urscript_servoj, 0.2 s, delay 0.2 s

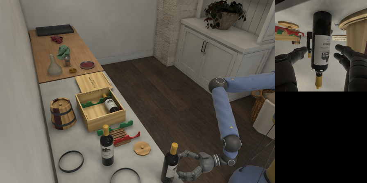R joints 87 4 -100 86 -63 -78 74, 981 184 132, 97 -7 -24, 7 100 0, 88, tips 0 -56 177, 15 55 178, -15 54 178. Torso joints 618. Base. Camera 1333 806 1101, -12 -80 -59, -99 11 5
servoj([1.5227, 0.0639, -1.7501, 1.5042, -1.1064, -1.3625, 1.2844])
rq_move(107)
set_thumb([0.000, -0.056, 0.177])
set_index([0.015, 0.055, 0.178])
set_middle([-0.015, 0.054, 0.178])
set_torso([0.618])
set_base([0.000, 0.000, 0.0000])

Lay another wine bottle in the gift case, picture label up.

servoj([1.5823, 0.0463, -1.8561, 1.4471, -0.9659, -1.2674, 1.2399])
rq_move(116)
set_thumb([0.000, -0.054, 0.177])
set_index([0.015, 0.053, 0.178])
set_middle([-0.015, 0.053, 0.178])
set_base([0.000, 0.000, 0.0004])
